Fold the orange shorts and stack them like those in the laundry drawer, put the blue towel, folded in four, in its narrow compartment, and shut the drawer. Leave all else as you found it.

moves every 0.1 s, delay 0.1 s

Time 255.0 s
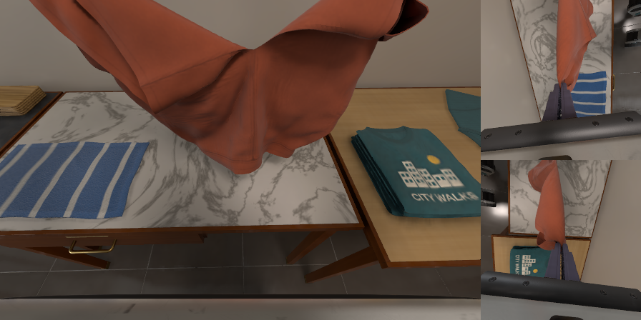C552 R556502337499594535498465594004e599481267 L432502334500594535502535406003e393478259 E500552

hold
hold
hold
hold
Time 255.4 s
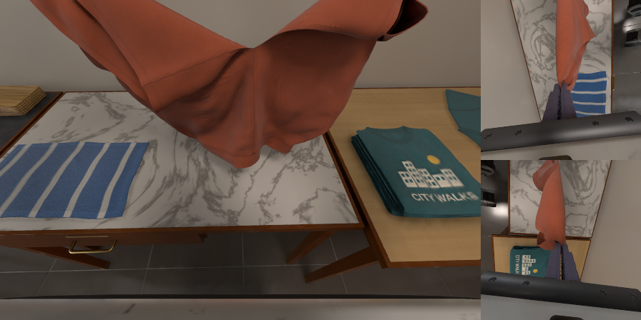C552 R556502337499594535498465594004e599481266 L432502334500594535502535406003e393478259 E500552

hold
hold
hold
hold
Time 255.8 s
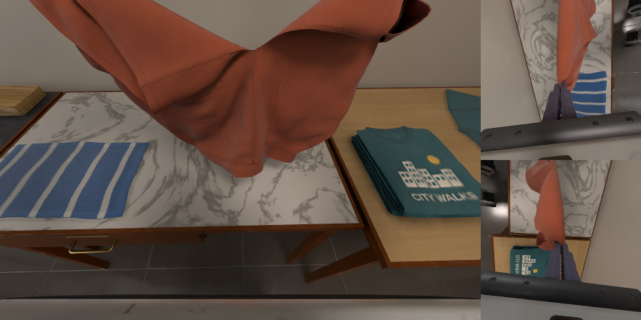C552 R556502337499594535498465594004e599481267 L432502334500594535502535406003e393478259 E500552

hold
hold
hold
hold
